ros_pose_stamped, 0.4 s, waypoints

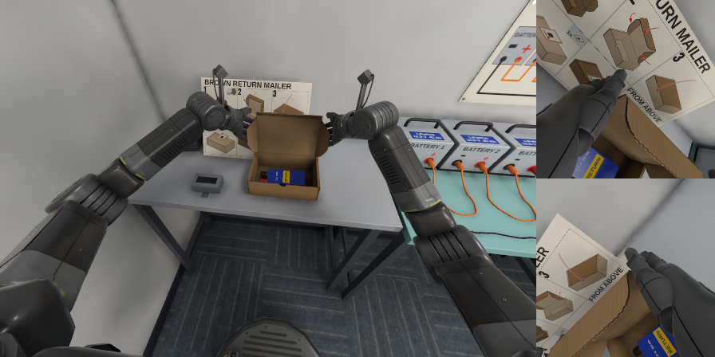R 643 -52 215, 33 88 -34, 68 -47 -56, 29, tips 55 104 74, 27 144 97, 4 153 102, -18 144 98, -40 124 83. L 644 79 214, 33 -88 -33, -69 -46 56, 28, tips 56 -104 74, 26 -140 101, 4 -154 102, -17 -145 98, -40 -121 87. Base. Camera 81 10 562, 68 8 -73, 11 -99 0
right_pose: {position: {x: 0.6434, y: -0.0520, z: 0.2146}, orientation: {x: -0.784, y: -0.231, z: -0.346, w: 0.461}}
right_gripper: {position: 0.0294}
right_thumb: {thumb_x: 0.0552, thumb_y: 0.1039, thumb_z: 0.0743}
right_index: {index_x: 0.0269, index_y: 0.1435, index_z: 0.0966}
right_middle: {middle_x: 0.0042, middle_y: 0.1531, middle_z: 0.1022}
right_ring: {ring_x: -0.0177, ring_y: 0.1442, ring_z: 0.0976}
right_little: {little_x: -0.0399, little_y: 0.1237, little_z: 0.0834}
left_pose: {position: {x: 0.6443, y: 0.0790, z: 0.2137}, orientation: {x: 0.782, y: -0.233, z: 0.348, w: 0.462}}
left_gripper: {position: 0.0284}
left_thumb: {thumb_x: 0.0558, thumb_y: -0.1036, thumb_z: 0.0743}
left_index: {index_x: 0.0262, index_y: -0.1405, index_z: 0.1008}
left_middle: {middle_x: 0.0042, middle_y: -0.1536, middle_z: 0.1021}
left_ring: {ring_x: -0.0173, ring_y: -0.1449, ring_z: 0.0975}
left_little: {little_x: -0.0397, little_y: -0.1214, little_z: 0.0873}
base: {forward: 0.0000, left: 0.0000, turn_left: 0.000}

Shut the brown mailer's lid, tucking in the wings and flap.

right_pose: {position: {x: 0.6418, y: -0.0287, z: 0.2162}, orientation: {x: -0.812, y: -0.179, z: -0.317, w: 0.457}}
right_gripper: {position: 0.0290}
right_thumb: {thumb_x: 0.0553, thumb_y: 0.1037, thumb_z: 0.0745}
right_index: {index_x: 0.0267, index_y: 0.1429, index_z: 0.0974}
right_middle: {middle_x: 0.0042, middle_y: 0.1528, middle_z: 0.1028}
right_ring: {ring_x: -0.0177, ring_y: 0.1441, ring_z: 0.0981}
right_little: {little_x: -0.0393, little_y: 0.1207, little_z: 0.0883}
left_pose: {position: {x: 0.6434, y: 0.0552, z: 0.2147}, orientation: {x: 0.810, y: -0.180, z: 0.318, w: 0.458}}
left_gripper: {position: 0.0285}
left_thumb: {thumb_x: 0.0558, thumb_y: -0.1037, thumb_z: 0.0744}
left_index: {index_x: 0.0265, index_y: -0.1434, index_z: 0.0969}
left_middle: {middle_x: 0.0041, middle_y: -0.1533, middle_z: 0.1023}
left_ring: {ring_x: -0.0174, ring_y: -0.1452, ring_z: 0.0969}
left_little: {little_x: -0.0403, little_y: -0.1240, little_z: 0.0810}
base: {forward: 0.0000, left: -0.0001, turn_left: 0.000}
